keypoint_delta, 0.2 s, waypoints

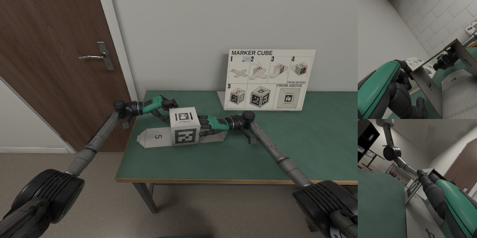R 82 444 347, -72 69 -11, -68 -73 -10, 18, tips 56 104 74, 27 143 97, 4 130 119, -15 126 113, -36 116 93. L -24 386 438, 78 61 11, -61 79 -10, 27, tips 17 -18 106, 16 -76 107, 6 -44 75, -10 -40 67, -21 -39 60. Base. Head 0 34. Camera 1257, 0 69 72, 100 0 0

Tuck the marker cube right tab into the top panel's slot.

R499497501503503500497497499t500500500i500500500m500500500r500501500l500501500 L500500499503497501497504500t500500500i500500500m499500500r500499500l499501501 E500500
